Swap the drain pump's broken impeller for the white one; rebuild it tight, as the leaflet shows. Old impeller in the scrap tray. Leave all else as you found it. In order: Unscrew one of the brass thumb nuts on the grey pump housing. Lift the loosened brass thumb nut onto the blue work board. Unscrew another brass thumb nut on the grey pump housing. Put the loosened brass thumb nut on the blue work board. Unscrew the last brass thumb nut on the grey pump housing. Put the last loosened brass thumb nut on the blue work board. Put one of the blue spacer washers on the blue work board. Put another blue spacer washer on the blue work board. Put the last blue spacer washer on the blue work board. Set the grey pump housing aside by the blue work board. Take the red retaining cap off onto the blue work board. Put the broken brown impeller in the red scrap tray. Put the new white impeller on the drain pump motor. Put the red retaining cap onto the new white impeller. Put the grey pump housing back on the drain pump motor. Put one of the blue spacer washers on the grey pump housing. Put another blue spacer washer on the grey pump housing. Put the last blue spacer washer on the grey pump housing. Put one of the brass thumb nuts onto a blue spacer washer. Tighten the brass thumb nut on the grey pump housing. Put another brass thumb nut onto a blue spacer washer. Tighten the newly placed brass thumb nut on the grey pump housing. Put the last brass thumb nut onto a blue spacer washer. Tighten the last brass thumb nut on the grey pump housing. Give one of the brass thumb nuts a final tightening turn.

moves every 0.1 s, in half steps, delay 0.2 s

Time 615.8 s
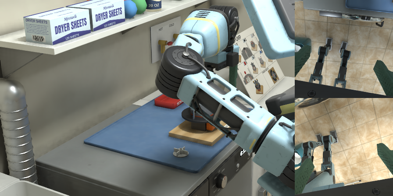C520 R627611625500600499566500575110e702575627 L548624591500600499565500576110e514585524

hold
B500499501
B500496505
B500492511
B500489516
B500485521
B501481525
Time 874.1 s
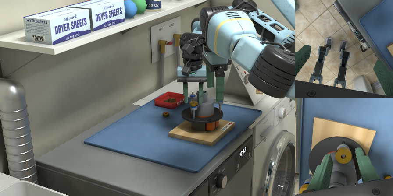C520 R534659667500600500401500514040e587591721 L543624589501600500490500600110e568585518

R474486560500426500500e512522517
R466514578500422500500e512530519
R465536585501418499500e509536520
R465548585500416500500
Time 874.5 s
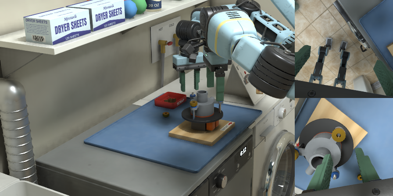C520 R531650675500600500406500466040e591593724 L543624589501600500490500600110e568585518

R466554580501414501500
R467558576501414501500
R467560573501416501500
R467562573500416503500
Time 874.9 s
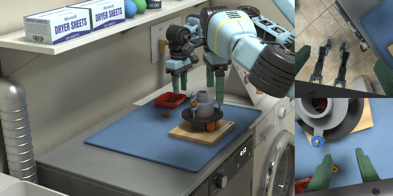C520 R524658691501600499437500422040e592600727 L543624589501600500490500600110e568585518

R466566575499416501500e487528499
R468568572500418500500e480530495
R471564566501422501500
R476548549500424503500
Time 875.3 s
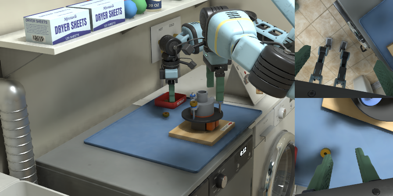C520 R516673710501600499504499400040e590606727 L543624589501600500490500600110e568585518

R484534532500428503500
R491518516501452501500
hold
hold
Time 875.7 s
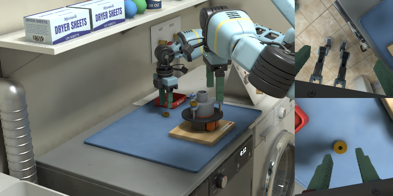C520 R512685721501600499557499418040e586610725 L543624589501600500490500600110e568585518

R500500500500500500500
hold
hold
R500512500
R500526500
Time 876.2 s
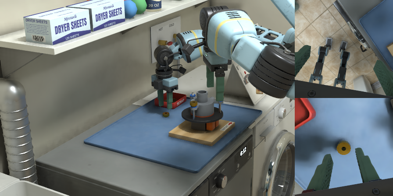C520 R511685722501600500563500423040e585610725 L543624589501600500490500600110e568585518

R500536500
R500540500
R501532501
R500518500
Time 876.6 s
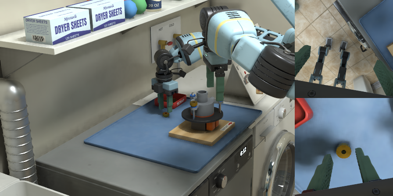C520 R511690722501600500563500423040e584612725 L543624589501600500490500600110e568585518

R500508500
hold
R500500500499500501500
R500500500499500501460
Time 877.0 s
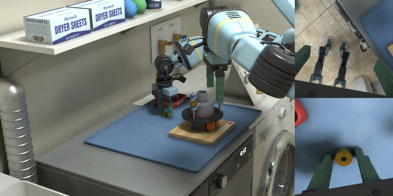C520 R511695722501600500563500423040e583613724 L543624589501600500490500600110e568585518

hold
hold
hold
hold
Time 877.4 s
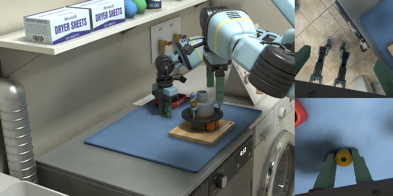C520 R511695722500600499563500423027e583613724 L543624589501600500490500600110e568585518

hold
R503482497500484500500
R508464491501464501500e516494509
R516450482501440501500e526492516
R525442474501420499500e529492516
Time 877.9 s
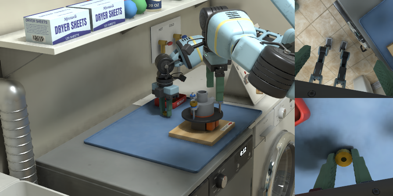C520 R512694722500600499567500426026e584613725 L543624589501600500490500600110e568585518

R529438469501408499500
R531442466500402500500
R533442465500398500500
R533444465501396499500
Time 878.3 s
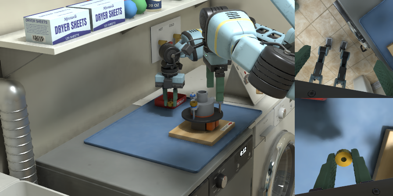C520 R517680716499600500598501482026e590611728 L543624589501600500490500600110e568585518

R533444465500392497500
R534444464500392497500
R534446464500394500500e517502508
R536448462500396500500
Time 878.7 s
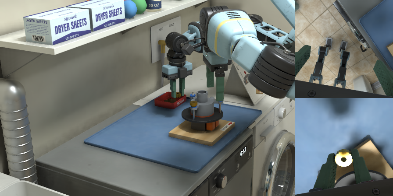C520 R524668708500600500581500558026e597609731 L543624589501600500490500600110e568585518

R537452461501400499500
R535456459501404499500
R529474467501408499500
R521492478499418499500
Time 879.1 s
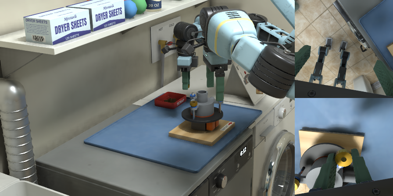C520 R532656699499600500518500598026e601608733 L543624589501600500490500600110e568585518

R510502490499450499500
R503502497500482500500
hold
hold
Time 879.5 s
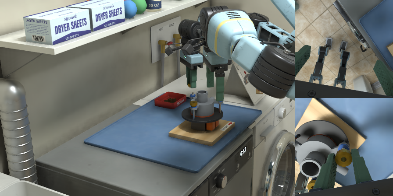C520 R535655695500600500469500595026e602608733 L543624589501600500490500600110e568585518

R500502500
R501508501
R503510500
R503510500
R503510500
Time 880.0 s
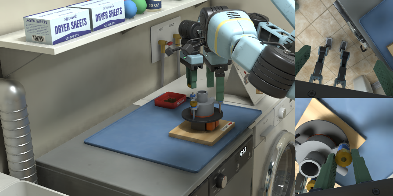C520 R536655695500600500469500595026e602608733 L543624589501600500490500600110e568585518

R503512500
R503512500
R503510500
R503508500
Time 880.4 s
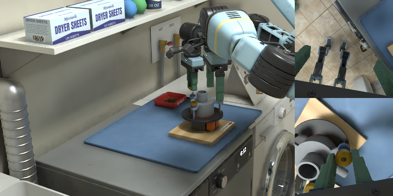C520 R536658695500600500469500595026e603609734 L543624589501600500490500600110e568585518

R500506500
R500506500
R500508500
R500510500
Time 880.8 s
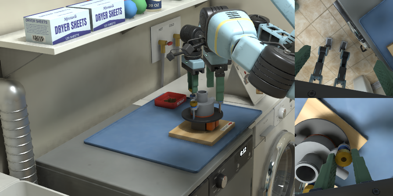C520 R537660695500600500469500595026e603610734 L543624589501600500490500600110e568585518

R500510500
hold
hold
hold
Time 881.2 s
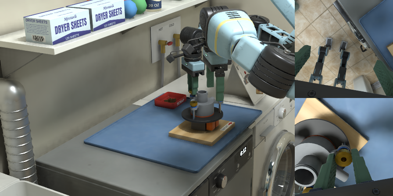C520 R537661695500600500469500595026e603610734 L543624589501600500490500600110e568585518

R500502500500548500500e497506500
R500502500500594500500
R500502500500612500500
R500502500500614500500
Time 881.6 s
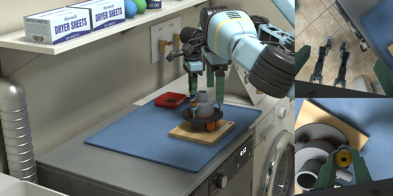C520 R537661695500600500493500600026e603610734 L543624589501600500490500600110e568585518

R500502500500614500500
R500502500500612500500
R500502500500612500500e499508501
R500502500499614501500
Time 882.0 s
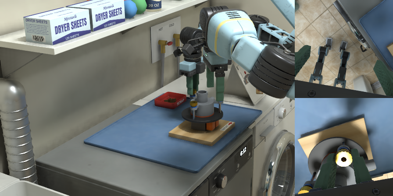C520 R537661695500600500571500571026e603610734 L543624589501600500490500600110e568585518

R501502501499614501500
R501502501500614500500
R501502501500614500500
R501502501499614501500
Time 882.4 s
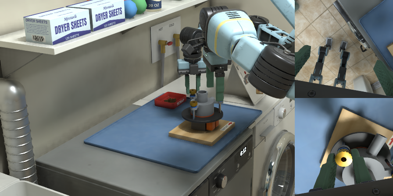C520 R537661695500600500600500493026e603610734 L543624589501600500490500600110e568585518

R501502501500612500500
R501502501500612500500
R501502501500614500500e501504501
R501502501500614500500
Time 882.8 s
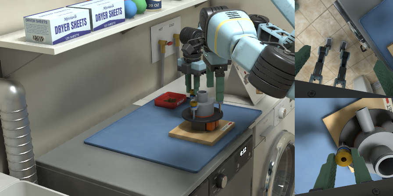C520 R536662695500600500561500421026e603609734 L543624589501600500490500600110e568585518

R503502500500614500500
R503502500500614500500
R503502500499612499500
R503500500499612499500e501502501
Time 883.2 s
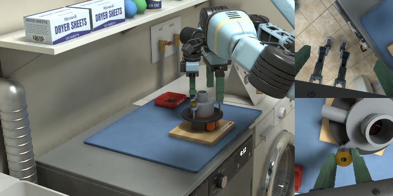C520 R536662695500600500479500402026e603609734 L543624589501600500490500600110e568585518

R503500500500614500500
R503500500500614500500
R501500499500614500500
R501500499499612501500e501504501
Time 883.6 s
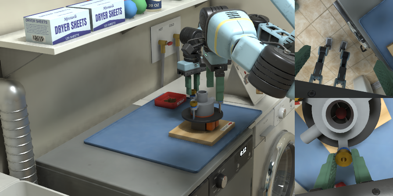C520 R536662695500600500413500451026e603609734 L543624589501600500490500600110e568585518

R501500499499606501510
R501500499499536499500
R500500500500448500500
R500500500500400500500
